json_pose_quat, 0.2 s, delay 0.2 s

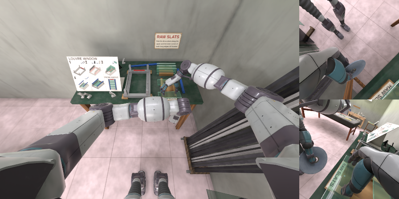R 676 -172 49, -19 0 -98, -12 99 2, 90, tips 20 1 153, 34 111 155, 9 110 152. L 501 -191 7, 72 -20 -67, 64 -18 74, 0, tips 21 -46 153, 33 -64 155, 8 -60 151. Base. Head 0 54. Camera 113 2 726, 58 0 -81, 0 -100 0
{"right": {"position": [0.676, -0.172, 0.049], "rotation": [0.094, 0.059, -0.994, -0.005], "gripper": 0.090, "thumb": [0.020, 0.001, 0.153], "index": [0.034, 0.111, 0.155], "middle": [0.009, 0.110, 0.152]}, "left": {"position": [0.501, -0.191, 0.007], "rotation": [0.325, 0.727, 0.552, 0.247], "gripper": 0.000, "thumb": [0.021, -0.046, 0.153], "index": [0.033, -0.064, 0.155], "middle": [0.008, -0.060, 0.151]}, "base": [0.000, 0.000, 0.000], "head": [0.002, 0.951]}

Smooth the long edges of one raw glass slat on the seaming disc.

{"right": {"position": [0.670, -0.175, 0.023], "rotation": [0.109, 0.060, -0.992, -0.013], "gripper": 0.075, "thumb": [0.021, 0.005, 0.154], "index": [0.033, 0.111, 0.155], "middle": [0.009, 0.111, 0.154]}, "left": {"position": [0.503, -0.192, 0.002], "rotation": [0.325, 0.732, 0.548, 0.240], "thumb": [0.013, -0.077, 0.139], "index": [0.029, -0.046, 0.147], "middle": [0.009, -0.060, 0.153]}}
